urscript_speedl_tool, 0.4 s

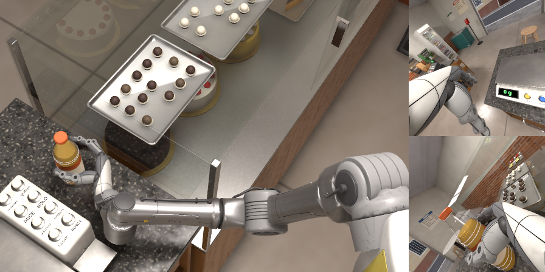R -293 1308 698, -92 7 40, 40 0 92, 76, tips 11 5 134, 25 97 136, 6 96 135, -11 97 131. L -180 1027 152, 0 100 0, 98 0 20, 104, tips 9 10 133, 25 -112 135, 6 -113 135, -11 -113 131. Camera 1422, 3 86 50, 100 -4 0

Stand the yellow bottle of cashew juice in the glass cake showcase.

speedl(in_tool([-0.001, -0.001, 0.004, 0.00, 0.00, 0.00]), a=5) # right
rq_move(109) # right
set_thumb([0.000, 0.031, 0.000]) # right
set_index([0.000, -0.017, 0.000]) # right
set_middle([0.000, -0.012, 0.000]) # right
set_ring([0.000, -0.008, 0.000]) # right
speedl(in_tool([0.000, 0.000, 0.000, 0.00, 0.00, 0.00]), a=5) # left
rq_move(0) # left
set_thumb([0.000, 0.000, 0.000]) # left
set_index([0.000, 0.000, 0.000]) # left
set_middle([0.000, 0.000, 0.000]) # left
set_ring([0.000, 0.000, 0.000]) # left
